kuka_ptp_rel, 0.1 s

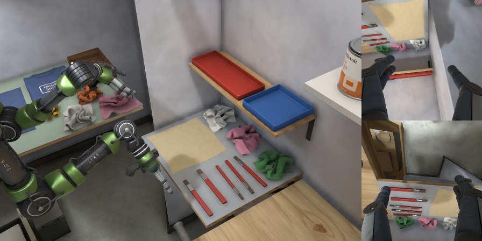R joints 8 -1 107 -42 -93 -93, 486 -355 1024, 20 -6 -98, 13 99 -3, 126, tips 0 -75 146, 12 74 147, -12 74 147. L joints -39 21 104 -55 -86 -80, 634 -66 1246, 69 -22 -69, 44 88 16, 109, tips 0 64 146, 12 -62 147, -12 -62 147. Torso joints 816. Base. Camera -21 -1035 1997, 53 55 -64, 68 -73 -7

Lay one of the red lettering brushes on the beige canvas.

L: PTP_REL {A1 0.30, A2 -0.29, A3 -0.94, A4 1.26, A5 0.76, A6 -2.88}
L: GRIP(89.1)
L: SET_thumb({thumb_x 0.0, thumb_y -3.5, thumb_z -0.1})
L: SET_index({index_x 0.0, index_y 3.4, index_z -0.1})
L: SET_middle({middle_x 0.0, middle_y 3.4, middle_z -0.1})
